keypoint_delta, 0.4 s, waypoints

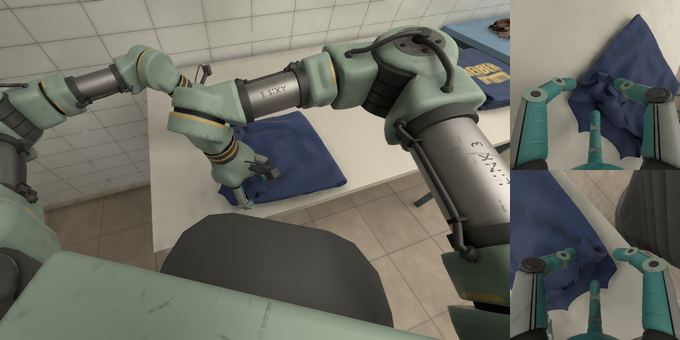R -15 420 250, 26 96 9, -80 27 -53, 64, tips 0 -40 147, 35 20 147, -35 20 147. L -89 422 486, 59 79 19, 80 -60 -1, 64, tips 0 40 147, 35 -20 147, -35 -20 147. Base. Head 11 54. Camera 490, 0 82 58, 100 0 0

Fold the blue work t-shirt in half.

R518444505456527487442492481t500499500i501500500m499500500 L522431508454557482422515475t500501500i501500500m499500500 B500500500
